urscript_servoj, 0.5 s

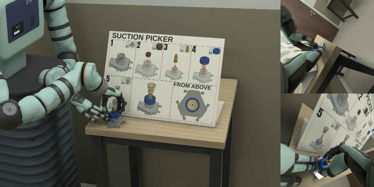R joints 42 32 -55 110 57 -75 39, 406 -3 43, 0 0 -100, 59 81 0, 30, tips 13 18 105, 21 61 106, 5 62 106. L joints 14 6 -66 108 6 -123 102, 304 6 -15, 10 24 -97, -99 -2 -11, 26, tips 47 -87 63, 23 -121 80, 4 -129 85. Torso joints 248. Base. Camera 1040 -1273 827, -34 82 -45, 93 36 -5
servoj([0.7275, 0.5503, -0.9654, 1.9153, 0.9896, -1.3066, 0.6892]) # right
rq_move(159) # right
set_thumb([0.013, 0.018, 0.105]) # right
set_index([0.021, 0.061, 0.106]) # right
set_middle([0.005, 0.062, 0.106]) # right
servoj([0.2514, 0.1117, -1.1479, 1.8774, 0.1051, -2.1462, 1.7806]) # left
rq_move(174) # left
set_thumb([0.047, -0.087, 0.063]) # left
set_index([0.023, -0.121, 0.080]) # left
set_middle([0.004, -0.129, 0.085]) # left
set_torso([0.248])
set_base([0.000, 0.000, 0.0000])

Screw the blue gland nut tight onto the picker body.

servoj([0.9225, 0.5901, -1.0449, 1.6696, 1.6727, -1.1986, -0.3125]) # right
rq_move(218) # right
set_thumb([0.014, 0.032, 0.101]) # right
set_index([0.019, 0.051, 0.103]) # right
set_middle([0.005, 0.053, 0.103]) # right
servoj([0.2445, 0.0925, -1.0920, 1.8416, 0.1960, -2.1516, 1.7282]) # left
rq_move(222) # left
set_index([0.026, -0.093, 0.101]) # left
set_middle([0.008, -0.114, 0.099]) # left
set_torso([0.246])
set_base([0.000, 0.000, 0.0001])
